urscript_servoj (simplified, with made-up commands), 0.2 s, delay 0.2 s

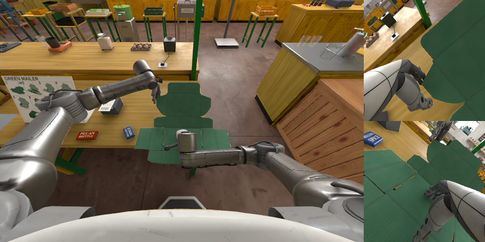R joints 38 26 -79 121 7 -94 85, 460 9 822, -5 -1 -100, 99 14 -5, 104, tips 9 -10 133, 25 112 135, 7 112 136, -11 113 131. L joints 63 41 -64 86 58 -73 51, 733 167 927, -27 3 -96, -96 11 27, 46, tips 13 -20 134, 25 -82 136, 6 -82 135, -11 -82 131. Torso joints 771. Base. Head 0 52. Camera 129 -1 1463, 62 0 -78, 0 -100 0
right: servoj([0.6617, 0.4562, -1.3841, 2.1043, 0.1215, -1.6332, 1.4791])
right: rq_move(0)
right: set_thumb([0.009, -0.010, 0.133])
right: set_index([0.025, 0.112, 0.135])
right: set_middle([0.007, 0.112, 0.136])
right: set_ring([-0.011, 0.113, 0.131])
left: servoj([1.0951, 0.7171, -1.1191, 1.5000, 1.0043, -1.2761, 0.8891])
left: rq_move(142)
left: set_thumb([0.013, -0.020, 0.134])
left: set_index([0.025, -0.082, 0.136])
left: set_middle([0.006, -0.082, 0.135])
left: set_ring([-0.011, -0.082, 0.131])
set_torso([0.771])
set_base([0.000, 0.000, 0.0000])
set_head([0.0008, 0.8989])

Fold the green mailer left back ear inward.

right: servoj([0.6603, 0.4590, -1.3756, 2.0895, 0.1595, -1.6126, 1.4677])
right: set_middle([0.009, 0.119, 0.136])
left: servoj([1.0725, 0.7627, -1.1315, 1.4491, 1.0159, -1.1884, 0.8170])
left: rq_move(143)
left: set_thumb([0.014, -0.020, 0.134])
left: set_middle([0.006, -0.081, 0.135])
set_base([0.000, 0.000, 0.0002])
set_head([0.0026, 0.8988])
